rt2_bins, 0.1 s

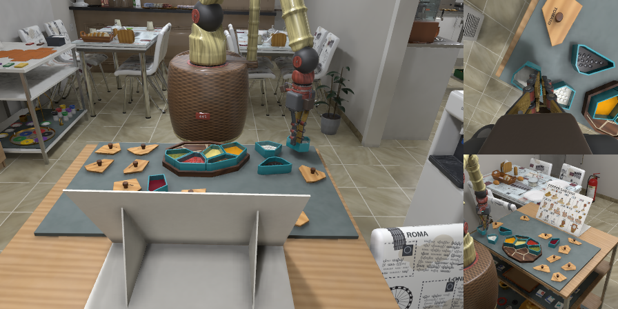R 427 364 79, 1 0 -100, 66 -75 0, 3. Base. Camera 1496 195 599, -87 -4 -48, -7 100 3

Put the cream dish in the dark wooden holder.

0 128 116 136 128 128 112 255 128 128 128
